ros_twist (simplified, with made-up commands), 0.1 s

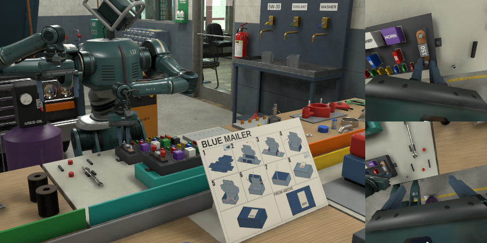R 336 -338 1125, 1 0 -100, -2 -100 0, 110. L 345 -105 908, 0 0 -100, -41 -91 0, 18. Base. Camera 1672 -718 1431, -79 53 -29, 56 83 0

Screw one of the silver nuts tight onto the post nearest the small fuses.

right_twist: {linear: {x: 0.000, y: 0.000, z: 0.000}, angular: {x: 0.00, y: 0.00, z: 0.00}}
right_gripper: {position: 0.110}
left_twist: {linear: {x: -0.001, y: -0.005, z: 0.001}, angular: {x: 0.00, y: 0.00, z: 2.13}}
left_gripper: {position: 0.028}
cmd_vel: {linear: {x: 0.000, y: 0.000}, angular: {z: 0.00}}
